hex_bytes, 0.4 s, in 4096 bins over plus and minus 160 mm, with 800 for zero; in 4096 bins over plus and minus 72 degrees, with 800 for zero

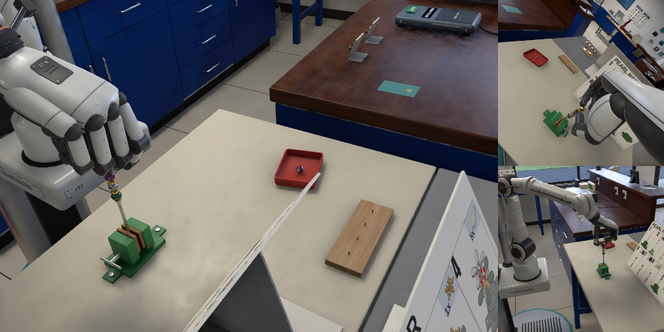R -239 392 519, -1 100 0, 96 0 -26, 6, tips 24 47 155, 25 87 157, 8 61 105, -14 57 93, -30 55 84. Camera 579, -5 61 79, 100 8 0

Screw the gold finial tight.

81181C7FB8017FF415F50800800800800800800800800800800800800800800800
